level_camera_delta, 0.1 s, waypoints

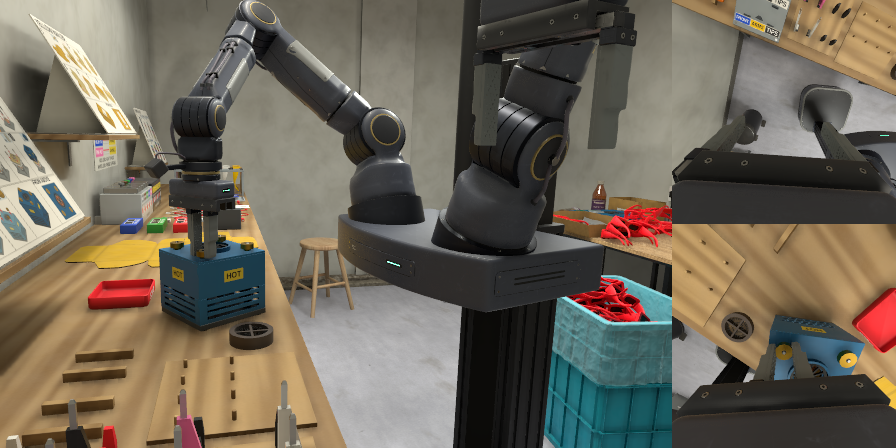R -226 197 850, 0 100 0, -86 0 52, 22. L 171 -6 435, 0 100 0, -47 0 88, 110. Base. Camera 337, 0 17 99, 100 -2 0

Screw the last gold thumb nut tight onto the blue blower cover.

R500499500500600500488 L500500501500500500500 B500500501
